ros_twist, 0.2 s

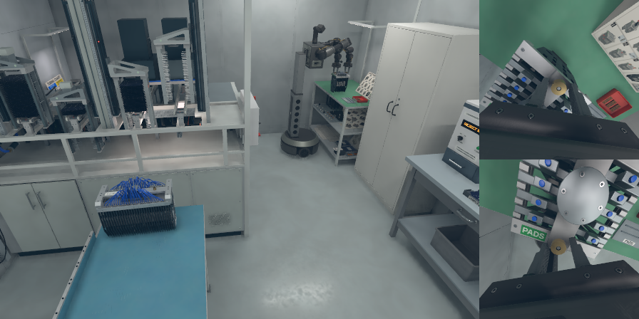R 416 76 265, 0 0 -100, 58 -82 0, 40. L 578 78 264, 0 0 -100, 53 -85 0, 40. Base. Camera -1268 -3736 1252, 8 86 -51, 99 -10 -1

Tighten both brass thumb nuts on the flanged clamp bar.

right_twist: {linear: {x: 0.001, y: -0.002, z: 0.003}, angular: {x: 0.04, y: 0.01, z: 2.07}}
right_gripper: {position: 0.040}
left_twist: {linear: {x: -0.001, y: 0.000, z: -0.001}, angular: {x: 0.01, y: 0.00, z: 2.10}}
left_gripper: {position: 0.040}
cmd_vel: {linear: {x: 0.000, y: 0.000}, angular: {z: 0.00}}
